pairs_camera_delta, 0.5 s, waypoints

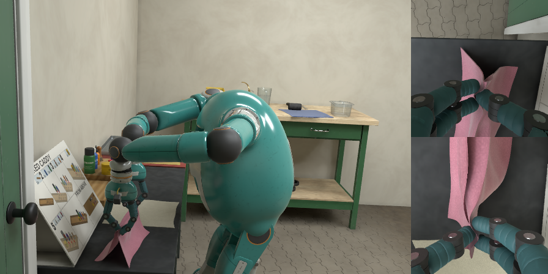R -244 222 1509, -6 97 22, -100 -6 0, 0, tips 0 -13 144, 12 0 145, -12 0 146. L -245 263 1324, -6 97 23, -100 -6 0, 0, tips 0 5 143, 12 -8 145, -12 -8 145. Base. Camera 1461, 5 -97 -22

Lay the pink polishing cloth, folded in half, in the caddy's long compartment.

R: position x=-33 y=-69 z=+69 rotation rx=+0.0 ry=-1.7 rz=+5.3 thumb thumb_x=+0 thumb_y=+6 thumb_z=-2 index index_x=+0 index_y=-4 index_z=-2 middle middle_x=+0 middle_y=-7 middle_z=-3 | L: position x=-31 y=-68 z=+70 rotation rx=-1.1 ry=-1.9 rz=+5.1 thumb thumb_x=+0 thumb_y=-4 thumb_z=-1 index index_x=+0 index_y=+3 index_z=-1 middle middle_x=+0 middle_y=+5 middle_z=-2 | base forward=+0 left=+0 turn_left=+0.0
